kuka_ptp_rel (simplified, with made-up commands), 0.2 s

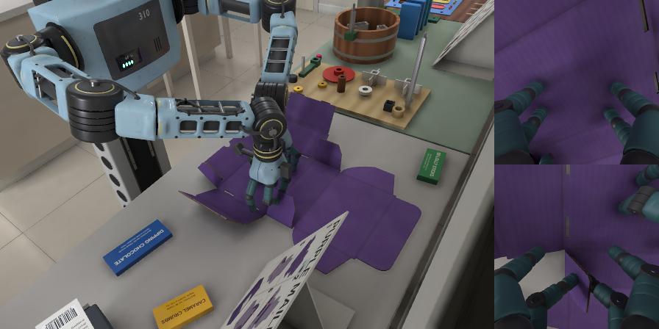R joints 91 13 -107 65 98 -75 -40, 550 -57 847, 0 0 -100, -3 100 0, 75, tips 18 -46 131, 19 46 131, -19 10 130, -19 -4 127. L joints 84 21 -102 85 -94 75 128, 486 52 817, 0 0 -100, 46 89 0, 78, tips 19 48 131, 19 -47 131, -19 -46 131, -19 44 131. Torso joints 661. Base. Camera 903 -520 1486, -49 55 -67, 79 61 -8

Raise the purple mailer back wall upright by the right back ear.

R: PTP_REL {A1 -0.05, A2 -0.08, A3 0.03, A4 -0.16, A5 0.00, A6 -0.03, A7 -0.07}
R: GRIP(75.1)
L: PTP_REL {A1 -0.17, A2 0.23, A3 0.03, A4 0.01, A5 -0.12, A6 -0.39, A7 -0.16}
L: GRIP(78.1)
